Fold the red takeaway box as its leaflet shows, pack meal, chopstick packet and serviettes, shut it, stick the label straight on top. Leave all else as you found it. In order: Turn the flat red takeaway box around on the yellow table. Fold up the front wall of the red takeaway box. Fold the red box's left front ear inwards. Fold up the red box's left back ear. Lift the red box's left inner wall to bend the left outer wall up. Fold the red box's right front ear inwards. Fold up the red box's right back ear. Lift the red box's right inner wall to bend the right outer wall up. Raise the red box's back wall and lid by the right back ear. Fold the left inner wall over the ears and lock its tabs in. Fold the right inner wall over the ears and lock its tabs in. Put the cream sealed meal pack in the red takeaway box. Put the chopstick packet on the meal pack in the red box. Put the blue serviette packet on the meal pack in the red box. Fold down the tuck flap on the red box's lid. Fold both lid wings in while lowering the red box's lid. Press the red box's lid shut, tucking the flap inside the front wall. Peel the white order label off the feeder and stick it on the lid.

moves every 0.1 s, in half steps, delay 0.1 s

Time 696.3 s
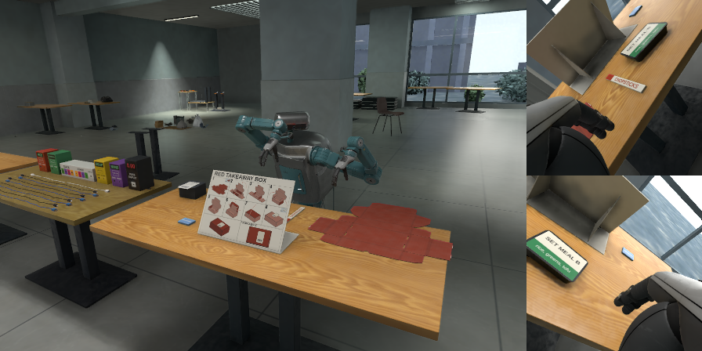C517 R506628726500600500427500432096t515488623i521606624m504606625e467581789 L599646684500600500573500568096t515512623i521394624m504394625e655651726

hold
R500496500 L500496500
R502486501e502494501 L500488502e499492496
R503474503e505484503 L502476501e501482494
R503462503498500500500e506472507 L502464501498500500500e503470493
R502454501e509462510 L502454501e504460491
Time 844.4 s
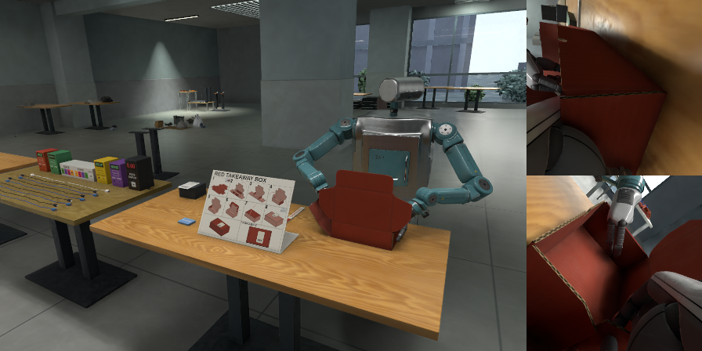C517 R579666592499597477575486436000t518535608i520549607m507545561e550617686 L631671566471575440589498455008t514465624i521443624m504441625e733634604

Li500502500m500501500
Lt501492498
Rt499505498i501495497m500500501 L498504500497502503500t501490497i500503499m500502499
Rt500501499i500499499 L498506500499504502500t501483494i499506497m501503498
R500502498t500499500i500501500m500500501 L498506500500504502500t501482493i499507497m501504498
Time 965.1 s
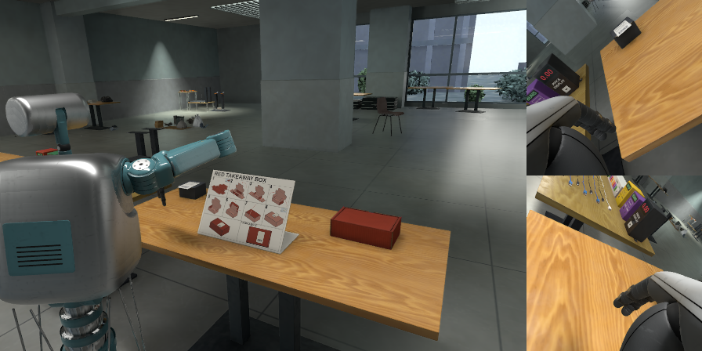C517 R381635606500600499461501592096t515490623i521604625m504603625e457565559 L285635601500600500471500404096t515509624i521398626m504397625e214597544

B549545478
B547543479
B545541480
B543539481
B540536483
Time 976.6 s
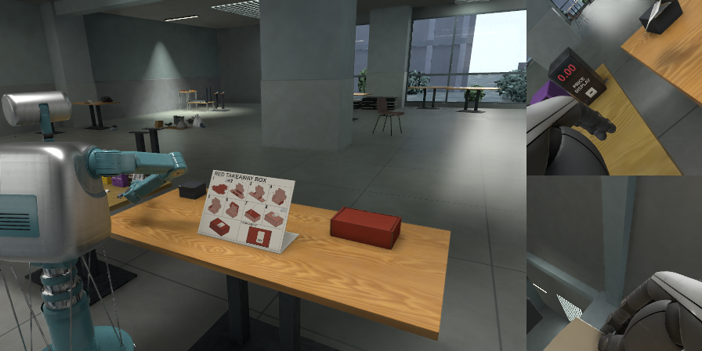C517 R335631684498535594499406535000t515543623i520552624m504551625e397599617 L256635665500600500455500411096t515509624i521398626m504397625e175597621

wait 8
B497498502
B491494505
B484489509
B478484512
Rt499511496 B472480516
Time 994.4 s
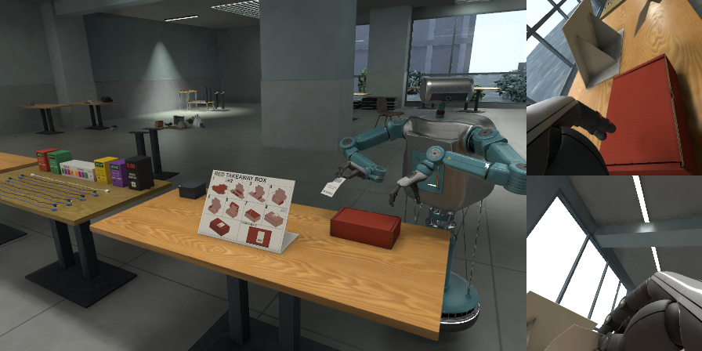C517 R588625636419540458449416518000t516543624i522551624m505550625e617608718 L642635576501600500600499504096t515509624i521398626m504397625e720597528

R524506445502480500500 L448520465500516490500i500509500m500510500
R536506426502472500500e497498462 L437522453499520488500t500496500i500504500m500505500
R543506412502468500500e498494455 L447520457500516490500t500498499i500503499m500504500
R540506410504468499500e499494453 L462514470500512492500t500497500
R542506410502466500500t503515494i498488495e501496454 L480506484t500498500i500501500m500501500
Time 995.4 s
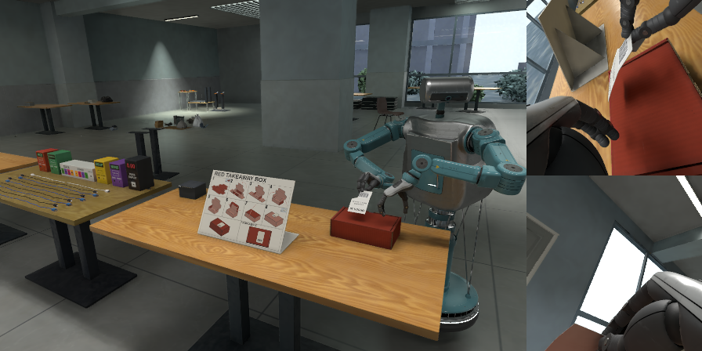C517 R605630598446543428447416490000t515543624i517552624m504549625e618608699 L628641566511599499599489488068t515493625i521413626m504409625e711598531

R502530500t503514495i502490496
R500520502i501489495
R500510500t502513495
hold
Ri498488495
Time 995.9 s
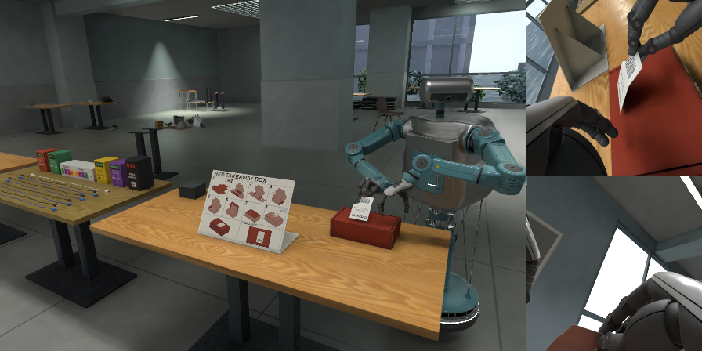C517 R606636597447543427447416489000t516543624i522552625m504549624e620611698 L628641566511599499599489488076t515499624i521407626m504408625e711598531

hold
hold
hold
R498498500
hold
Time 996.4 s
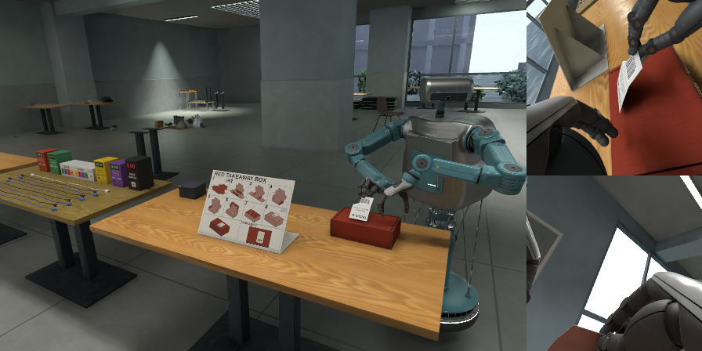C517 R606636597447543427447416489000t515543624i520552625m504549624e620612698 L628641566511599499599489488076t515499624i521407626m504408625e711598531

hold
hold
R502504500
R502510501t501514494m501498499 L499502502
R503516503501500498500e501502498 L491502506
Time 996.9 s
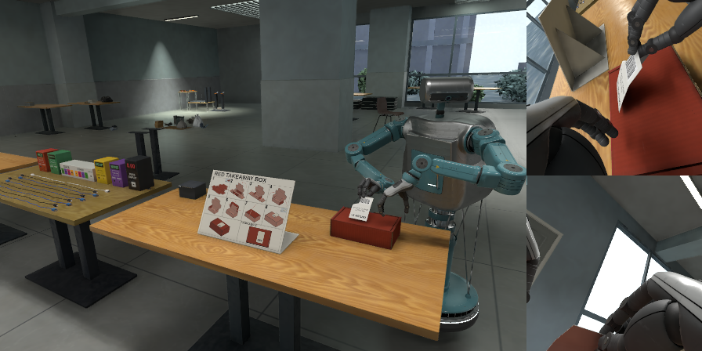C517 R606636597447543427447416489000t515543624i520552625m504549624e620612698 L628641566511599499599489488076t515499624i521407626m504408625e711598531

R503520505503500497500e500502498 L482504510
R506524507507500496500e500502502 L466506520
R509526510509500494500t501513495m500499500 L452508530
R507520511507500494500 L443508536
R504514507505500497500 L441510539
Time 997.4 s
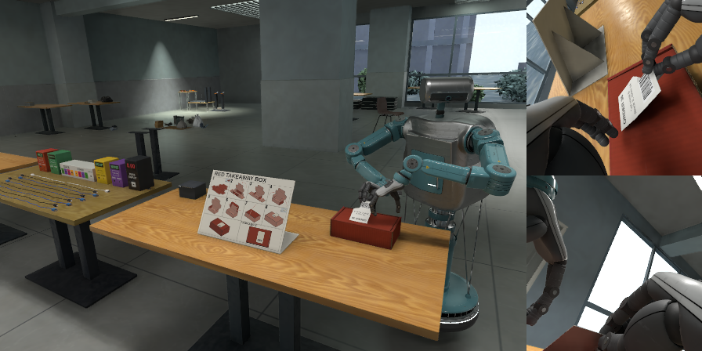C517 R607642599448548429444419485000t515543624i520552625m505549624e620612699 L620642571511599499599489488076t515499624i521407626m504408625e704599534

L447514535
R500502502502500500500 L456518529
L472526521
R500500500 L487532513
R500502498 L496532507
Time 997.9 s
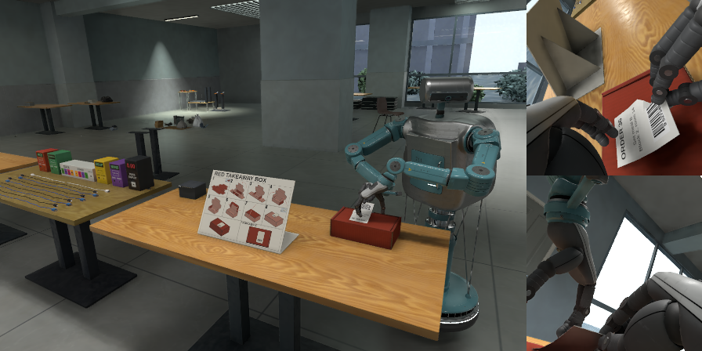C517 R608644600449550431443419483000t515543624i520552625m505549625e620613700 L608647579511599499599489488076t515499624i521407626m504407625e691602542

R500504498 L500530502
L502526501
R502502500 L502518501500502500500
L502516500
Rt501515493i500486493 Li500499499
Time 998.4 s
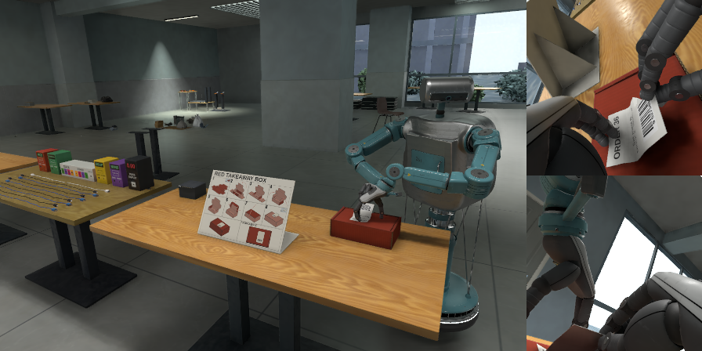C517 R608644600449550431443419483000t515543624i520552625m505549624e620613699 L608652579509600499599491487076t515499624i521408626m504408625e692605543

Rt501518492i500484492m500498499
Rt501520491i499483492m500497499 L504514499m501497501
Li500498500
Ri502484493 Li500498500
Rt501515494i502487494m500498499 Li500498500m500496501
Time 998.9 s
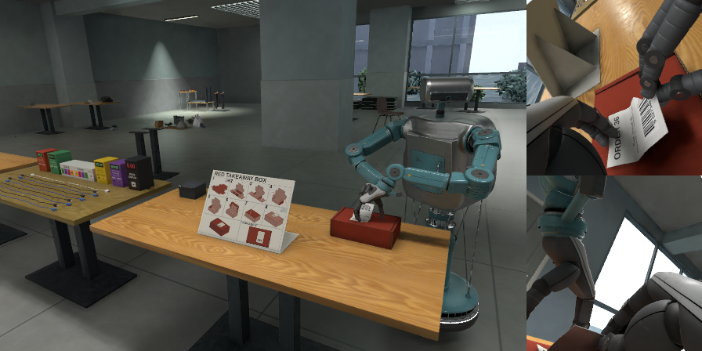C517 R608644600449550431443419483000t515543623i518552625m504548625e620613699 L608652579508600499599491487076t515499624i521408625m504409625e692606543

Rt500505498i498496498m500499499
Rt499499500i493502500m500501500
Rt500498500i497502500 Lm500495501
Rt500498500i499502500m500502500
Rt499497500i499502500m500503500
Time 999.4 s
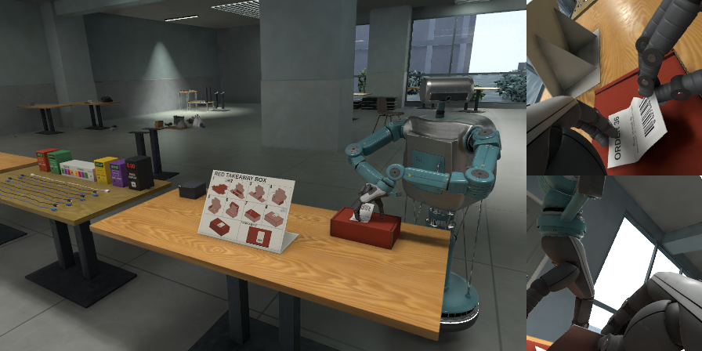C517 R608644600449550431443419484000t515542624i518554625m504549624e620613700 L608652579508600499599491487076t515499624i521407625m504409625e692606543

R500500500t499493500i499506499m500509500 Lm500495502
Rt499485500i500512500m500517501 Li500498500m500494502
Rt500483500i502509500m500517500
Rt502485501i502505501m500509501 Li500501500
Rt501497501i503501501m500501501 Lm500493501
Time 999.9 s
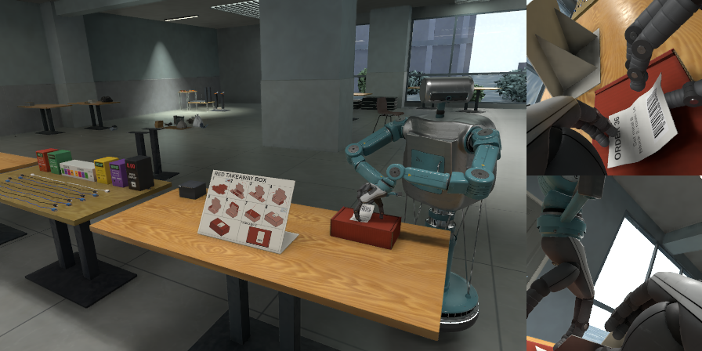C517 R608644600449550430443419484024t514527624i519565625m504566625e620613700 L608652579508600499599492487077t515499624i521406625m504409625e692606543

Rt500503501
Rt500505500
R498502500501500498500 Lm501492501
R498500500503500497500
R498498500507500496500
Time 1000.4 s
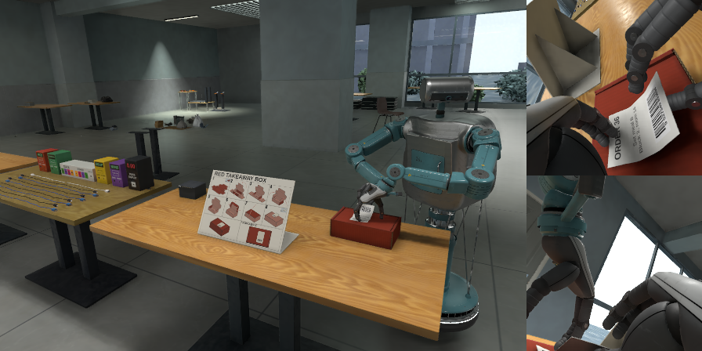C517 R608644600449551431442420483023t515528624i521566626m504566626e620613700 L608652579508600499599492488076t515499624i521407625m504408625e692606543

R498498500509500494500 Lm500492501
R498498500509500494500
R500500500507500496500 Lm500491500
hold
R498500499
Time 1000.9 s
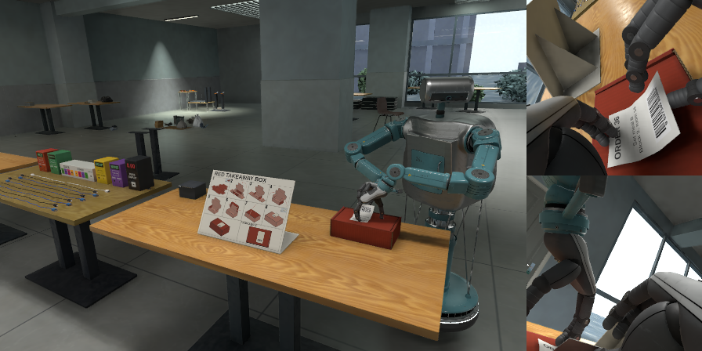C517 R608644601451558435440424478023t515528624i521566626m504566626e619611700 L608652579508600499599492488077t515499624i521407625m504408625e692606543

Lm500491501
hold
hold
hold
R498502499 Lm500491501
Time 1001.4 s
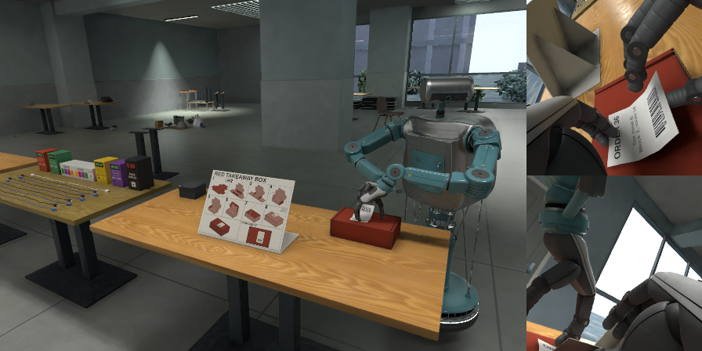C517 R608644601451558435440423478023t515528624i521566626m504566626e619611700 L608652579508600499599491488077t515499624i521407625m504408625e692606543

hold
Lm500490501
hold
hold
R498506500503500497500 Lm499490501
R499510502507500494500
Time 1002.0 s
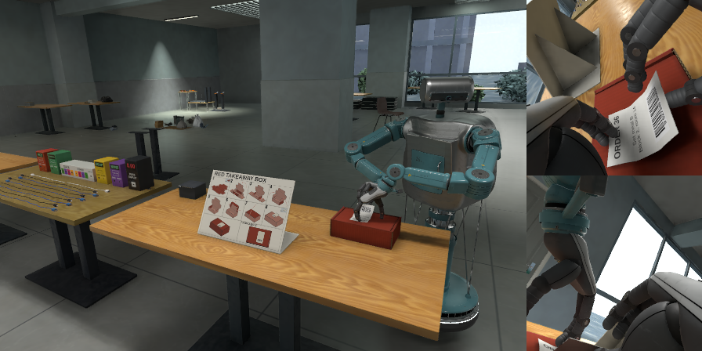C517 R608644600451558435439424478023t515528624i521566626m504566626e619611700 L608652579508600499599491488077t515499624i521407625m504408625e692606543

R501514504511500493500e494488499
R504516507514500490500
R507514513516500490500
R511510520513500493500
R514504525507500496500
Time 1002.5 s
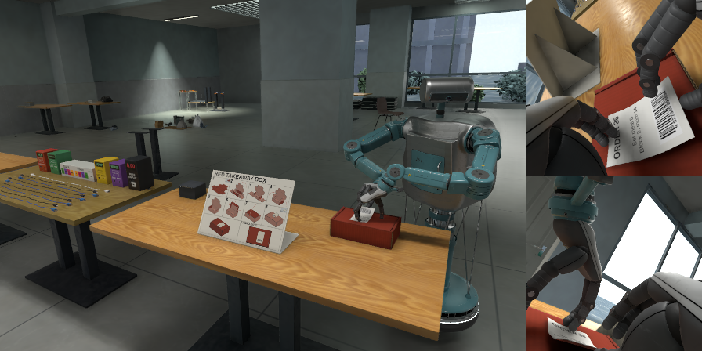C517 R610647603456568442434431469023t515528624i521566626m504566626e618609701 L608652579508600499599491487077t515499624i521407625m504408625e692606543

R515498529505500497500
R516488531
R512478534e492482527 Lm500489501
R501470537500496502500 Lm500489502
R486468538501492504500
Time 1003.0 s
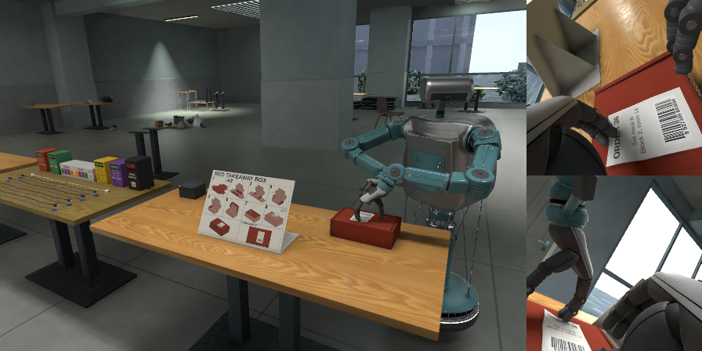C517 R614644612457571444433433467023t515528624i521566626m504566626e616607707 L608652579508600499599491487077t515499624i521407625m504407625e692606543

R467468543500488508500 Lm500490501
R455468544498484511500e492454578
R449468543498482511500e496450579
R452470538498484511500e502456576
R462478530500488508500 Lm500491500
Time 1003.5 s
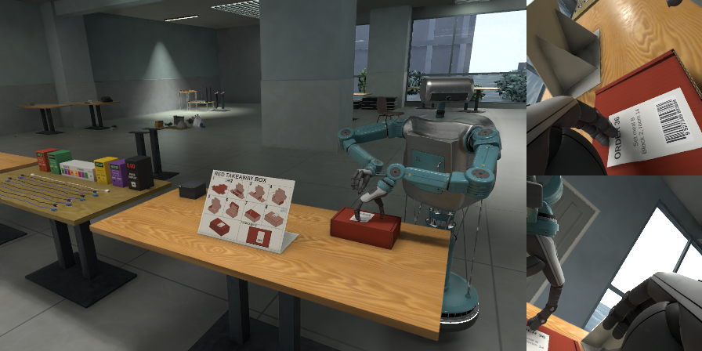C517 R604635623459567438444428460023t515528624i521566626m504566626e614596725 L608652579508600499599492487077t515499624i521407625m504407626e692606543

R474486521501492504500
R486494510500496502500
Lm500491500
hold
Lm500491500
Lt500496500i500504500m500498500
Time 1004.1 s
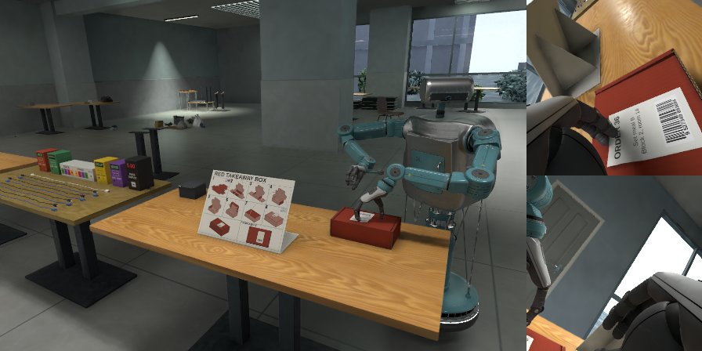C517 R600632626460565436449426457023t515528624i521566626m504566626e615592733 L608652579508600499599492487077t515499624i521407625m504407625e692606543

L500510500t500491500i500509500m500507500
L499504502t500487500i500513500m500512500
L501496512t500488500i500513500m500512500
L505490521t500491500i500505500m500512500
L510490533t500497500i500505500m500505500e491492504
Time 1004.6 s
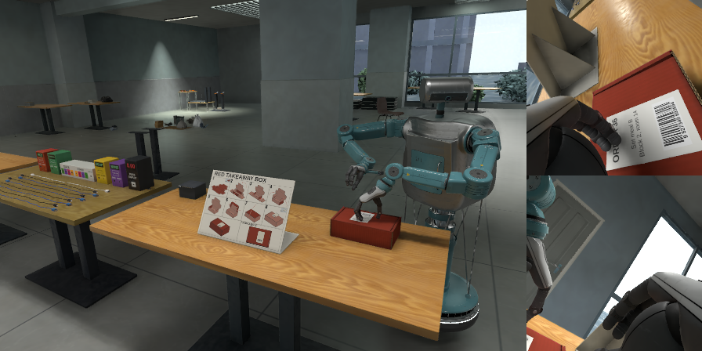C517 R600632626460565436449426457023t515528624i521566626m504566626e615592733 L608652581510599499599490487051t515486624i521422625m504418625e691605543

L514496540t500498500m500505500e493496504
L512508534t500498500m500501500
L508516523t500487498i500509499m500504499
L504514509t500499500i500501500m500501500
L501504504i500498500
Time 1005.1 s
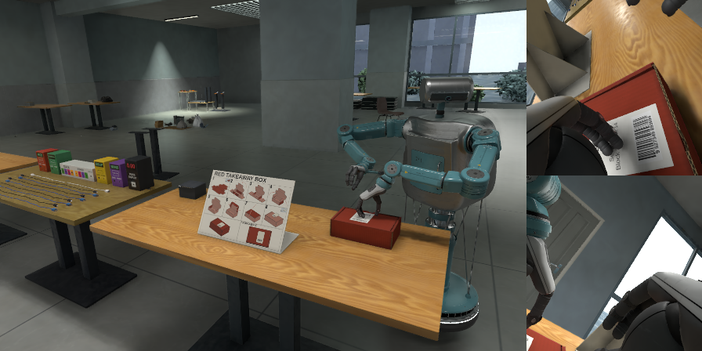C517 R600632626460565436449426457023t515528624i521566626m504566626e615592733 L611653589511599499599489487035t516477624i521429625m504424625e690606545

L503494505m500500501
L505488511
L512488524
L516494533
L516506531
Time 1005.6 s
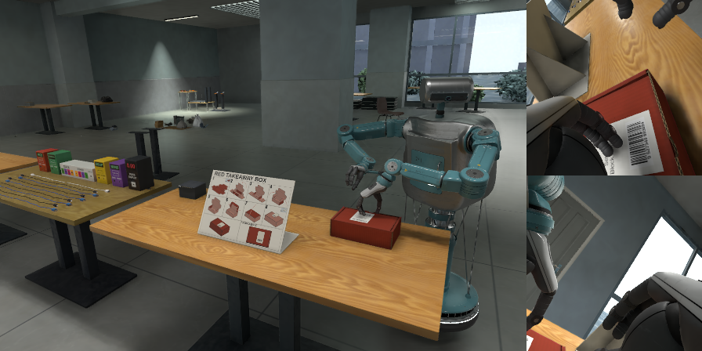C517 R600632626460565436449426457023t515528624i521566626m504566626e615592733 L613651592511599499599489487042t515482624i521425625m504425625e689606545

L510512524
L505514513
hold
L498498500500502500500
L497488503500506502500
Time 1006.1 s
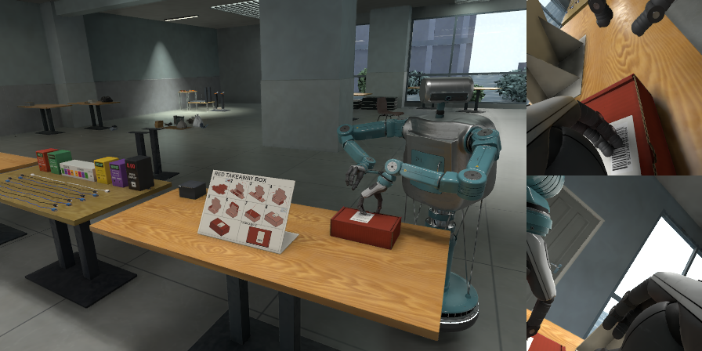C517 R600632626460565436449426457023t515528624i521566626m504566626e615592733 L614653597511599499599489487042t515482624i521425625m504425625e689608546

L489488507501516506500
L484494510502526508500
L482504510502530508500
L484510510502528508500
L489516507503518505500
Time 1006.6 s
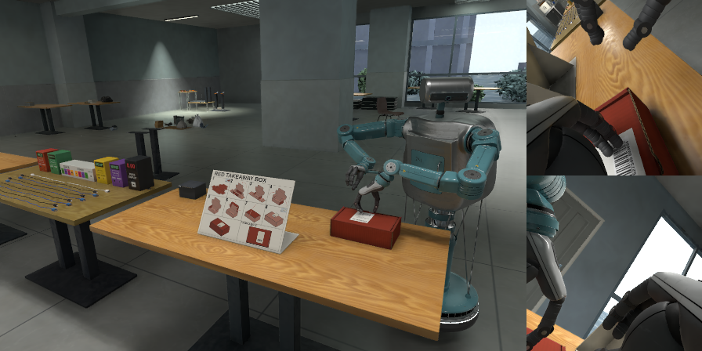C517 R600632626460565436449426457023t515528624i521566626m504566626e615592733 L611652599505600498595495469042t515482624i521425625m504425625e688607546

L495518503503510503500
hold
L500502498
L493494489
L486486477m500498501
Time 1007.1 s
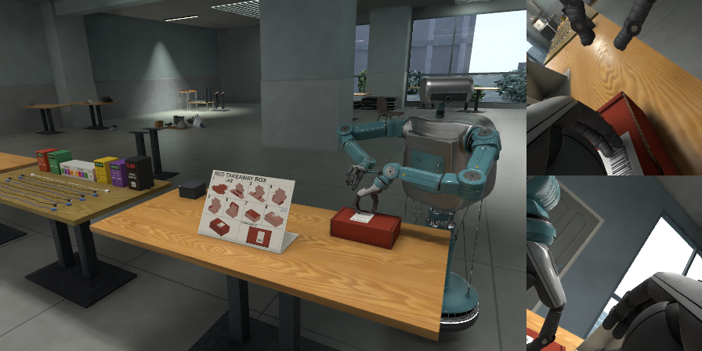C517 R600632626460565436449426457023t515528624i521566626m504566626e615592733 L609654599502600499592497462041t515482624i521425625m504426625e689608547

L477490464
R500500500 L476500458
L482512469
L490518484e498498500
L497512495
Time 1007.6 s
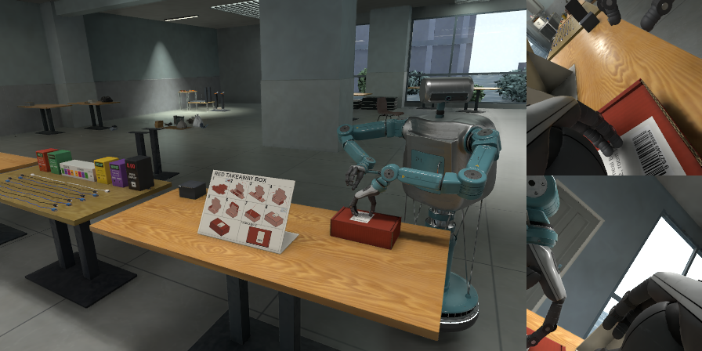C517 R600632626460565436449426457023t515528624i521566626m504566626e615592733 L604653591503600500592497462042t515482624i521425625m504425625e688607546

L499504494
L494496485
L486490475
L480492466
L477500462
